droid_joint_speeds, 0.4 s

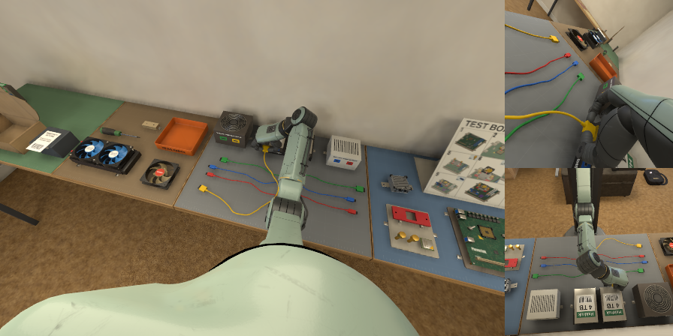R joints -8 37 72 39 -96 -86, 695 214 37, 21 6 -98, -15 99 3, 8, tips 24 37 129, 28 74 131, 8 54 76, -14 52 68. Torso joints 572. Base. Head 23 54. Camera 98 28 743, 55 23 -81, 39 -92 0

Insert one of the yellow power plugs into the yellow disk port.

[0.00, 0.00, 0.00, 0.00, 0.00, 0.00, 1.00, 0.001, -0.002, 0.002, 0.000, 0.002, 0.003, 0.000, 0.000, 0.000, 0.000, 0.000, 0.000, 0.000, 0.000, 0.000, 0.000, 0.00, 0.00]
